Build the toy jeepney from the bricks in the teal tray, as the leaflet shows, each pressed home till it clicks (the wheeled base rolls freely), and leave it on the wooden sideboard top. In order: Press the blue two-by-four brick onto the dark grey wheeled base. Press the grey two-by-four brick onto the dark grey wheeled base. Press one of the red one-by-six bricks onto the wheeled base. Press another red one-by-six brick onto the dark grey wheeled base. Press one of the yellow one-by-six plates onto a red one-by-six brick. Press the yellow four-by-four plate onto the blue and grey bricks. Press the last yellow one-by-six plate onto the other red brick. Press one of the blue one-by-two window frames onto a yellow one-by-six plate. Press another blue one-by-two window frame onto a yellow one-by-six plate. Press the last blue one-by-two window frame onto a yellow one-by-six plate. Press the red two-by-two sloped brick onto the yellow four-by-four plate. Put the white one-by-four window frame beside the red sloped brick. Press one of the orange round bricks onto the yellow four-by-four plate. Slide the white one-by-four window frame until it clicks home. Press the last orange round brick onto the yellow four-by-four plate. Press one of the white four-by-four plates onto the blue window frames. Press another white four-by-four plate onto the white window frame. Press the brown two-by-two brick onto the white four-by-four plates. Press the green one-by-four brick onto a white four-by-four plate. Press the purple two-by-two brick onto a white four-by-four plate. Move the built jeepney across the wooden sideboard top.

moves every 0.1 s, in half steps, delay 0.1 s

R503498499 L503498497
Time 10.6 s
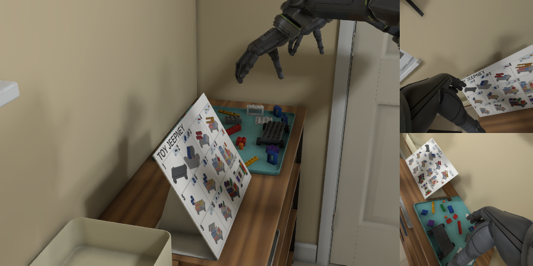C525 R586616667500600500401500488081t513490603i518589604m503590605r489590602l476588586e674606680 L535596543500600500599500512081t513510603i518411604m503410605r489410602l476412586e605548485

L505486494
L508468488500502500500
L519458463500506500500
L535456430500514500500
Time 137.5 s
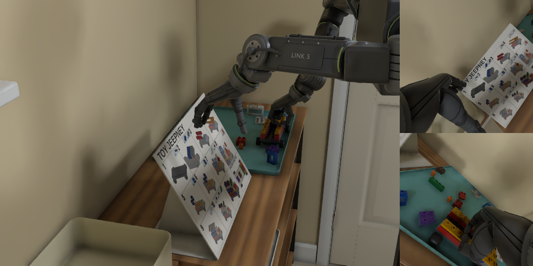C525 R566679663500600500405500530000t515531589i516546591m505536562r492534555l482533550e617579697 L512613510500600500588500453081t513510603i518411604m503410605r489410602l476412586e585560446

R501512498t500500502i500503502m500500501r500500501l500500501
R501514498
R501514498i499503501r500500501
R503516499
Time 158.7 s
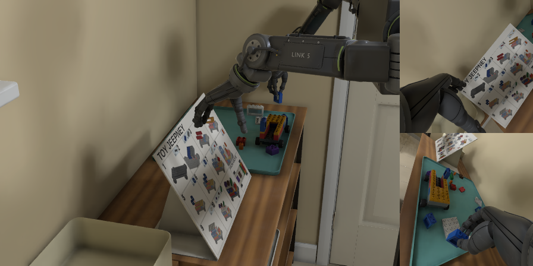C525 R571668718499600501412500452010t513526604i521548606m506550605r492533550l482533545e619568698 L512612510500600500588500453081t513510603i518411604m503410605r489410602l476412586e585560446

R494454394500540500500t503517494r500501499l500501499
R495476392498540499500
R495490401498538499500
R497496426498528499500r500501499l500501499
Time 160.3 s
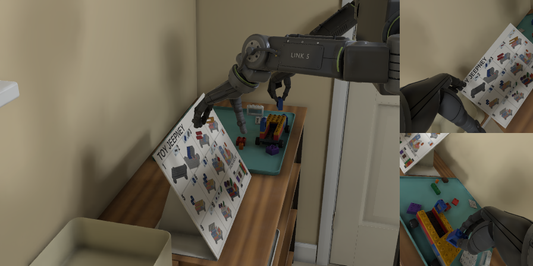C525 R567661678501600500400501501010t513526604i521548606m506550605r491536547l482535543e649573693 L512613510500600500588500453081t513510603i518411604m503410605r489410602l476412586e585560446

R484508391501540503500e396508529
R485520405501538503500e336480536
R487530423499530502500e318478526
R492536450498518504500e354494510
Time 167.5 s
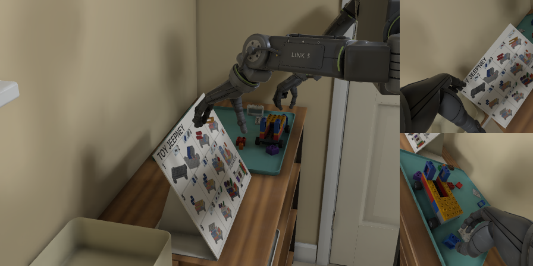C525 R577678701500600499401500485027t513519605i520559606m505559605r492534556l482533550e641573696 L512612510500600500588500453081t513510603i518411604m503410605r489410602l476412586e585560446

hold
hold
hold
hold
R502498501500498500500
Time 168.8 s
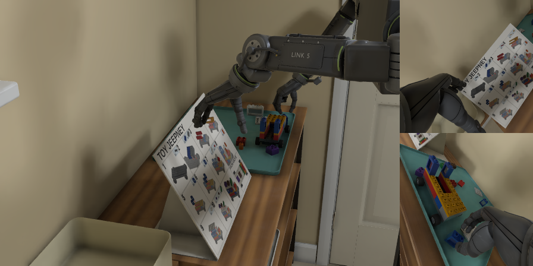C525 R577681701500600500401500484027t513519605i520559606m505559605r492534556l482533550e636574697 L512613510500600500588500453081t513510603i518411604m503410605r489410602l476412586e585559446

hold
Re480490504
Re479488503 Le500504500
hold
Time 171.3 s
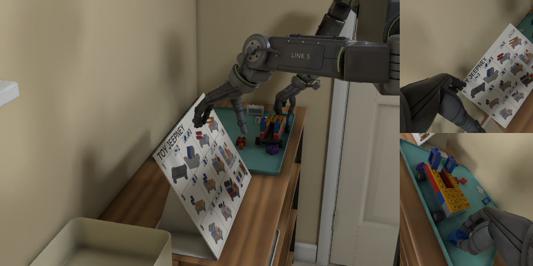C525 R576686701500600500401500483011t512526604i520549606m506551605r492534555l482533549e625574698 L512613510500600500588500453081t513510603i518411604m503410605r489410602l476412586e585560446

R501490498l501500498
R501474498i498489496r500500498l501500498
R500448496500502500500r500500498
R499418493500506500500r500500498l500500498
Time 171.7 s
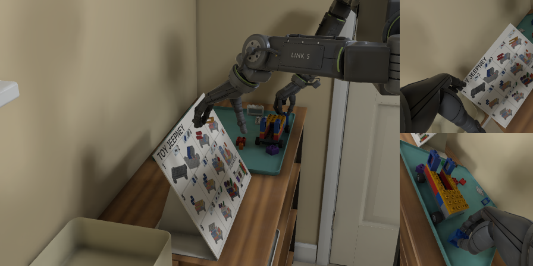C525 R576683701500600500401500483011t512527604i520549606m505551605r492534552l483533547e626573698 L512613510500600500588500453081t513510603i518411604m503410605r489410602l476412586e585560446

R490398480500510500500
R477392463502518501500t503517494i498490496r500500498l500500498
R471408449500522500500
R470440442497522501500
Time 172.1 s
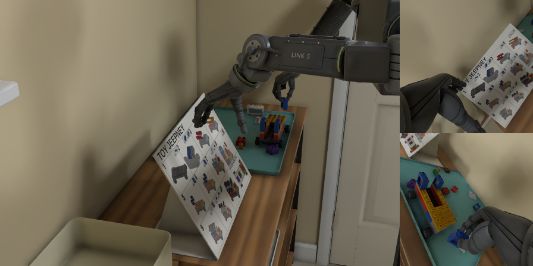C525 R573666697501600501400501491011t512527604i520549606m505551605r492533550l482533545e635561696 L512613510500600500588500453081t513510603i518411604m503410605r489410602l476412586e585560446

R470468442497520501500r500501498l500501499e561552487
R466482445499520502500
R459490437500526500500
R447498420500532500500e474556508
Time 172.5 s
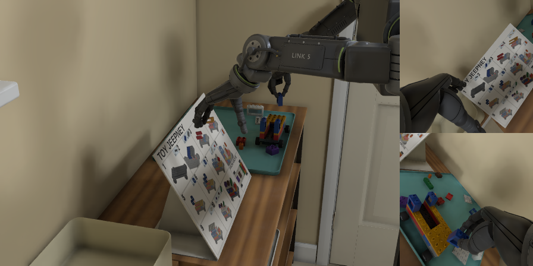C525 R568660687501600500400501504011t512527604i520549606m505551605r492534548l482534543e648568693 L512613510500600500588500453081t513510603i518411604m503410605r489410602l476412586e585560446

R444512412499536502500e425542518
R447528420501534503500e382514527
R461538442501526503500r500501499l500501499e377500522
R477542465499516502500e397496512
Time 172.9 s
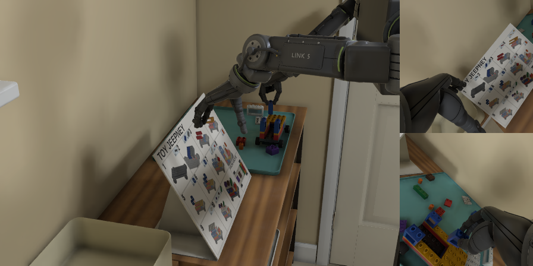C525 R558663673501600500403501525011t512527604i520549606m505551605r492534548l482534543e637576696 L512613510500600500588500453081t513510603i518411604m503410605r489410602l476412586e585560446

R492534483
hold
R504506500
hold
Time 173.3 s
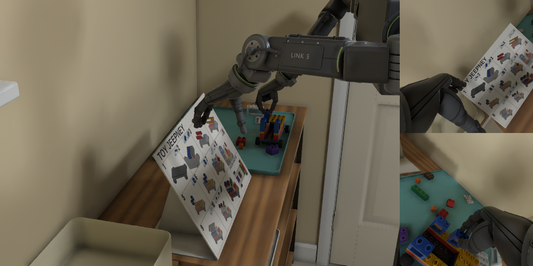C525 R556669670501600500404501530011t512527604i520549606m505551605r492535547l482535542e624575698 L512613510500600500588500453081t513510603i518411604m503410605r489410602l476412586e585560446

hold
hold
hold
R500502500501506503500
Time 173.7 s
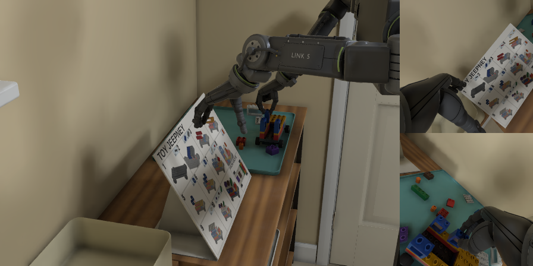C525 R556669670501600500404501530011t512527604i520549606m505551605r492535547l482535542e624575698 L512613510500600500588500453081t513510603i518411604m503410605r489410602l476412586e585560446

R498504499499512506500
R498504499498516508500
R498504499499514506500
R500504500500510504500
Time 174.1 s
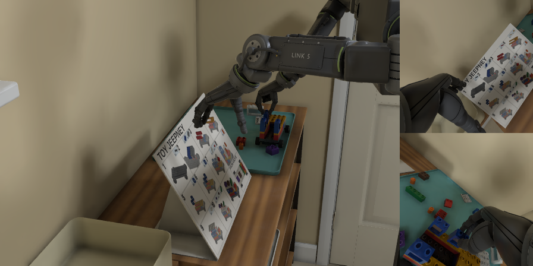C525 R555670670497600499407498536011t512527604i520549606m505551605r492535547l482535542e622575698 L512613510500600500588500453081t513510603i518411604m503410605r489410602l476412586e585560446

R501506498
hold
hold
R503500499
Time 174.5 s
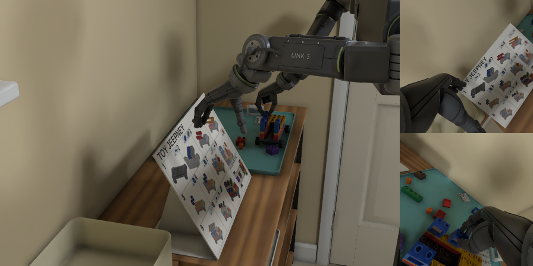C525 R555671670496600500408496539011t512527604i520549606m505551605r492535547l482535542e619576698 L512613510500600500588500453081t513510603i518411604m503410605r489410602l476412586e585560446

R503502499
R503504499
R500504500
hold
R502504501
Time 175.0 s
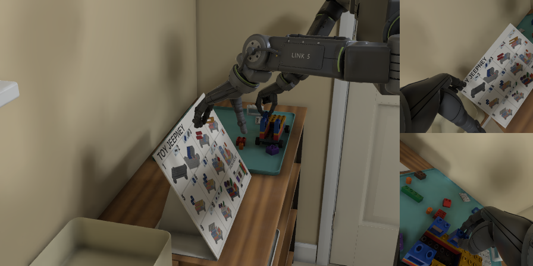C525 R555671670496600500408496539010t512527604i520549606m505551605r492535547l482535542e619576698 L512613510500600500588500453081t513510603i518411604m503410605r489410602l476412586e585560446

hold
hold
R503498499
R503494499
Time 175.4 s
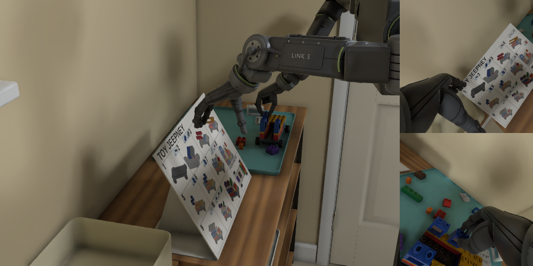C525 R555671670496600500408496539010t512527604i520549606m505551605r492535547l482535542e618576698 L512613509500600500588500453081t513510603i518411604m503410605r489410602l476412586e585560446

R503492499
R502490501
hold
hold
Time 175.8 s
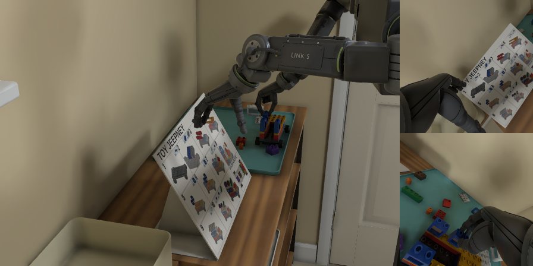C525 R555670670496600500408496539010t512527604i520549606m505551605r492535547l482535542e620576698 L512613510500600500588500453081t513510603i518411604m503410605r489410602l476412586e585560446

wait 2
R503500499
R503500497500498500500
R503502497
R503504497
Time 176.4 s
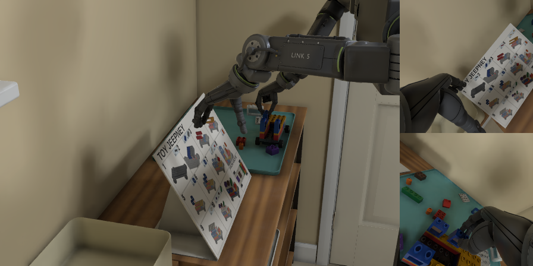C525 R555670670496600500408496538010t512527604i520549606m505551605r492535547l482535542e620575698 L512613510500600500588500453081t513510603i518411604m503410605r489410602l476412586e585560446

R503506499
hold
R502504501
R503504499
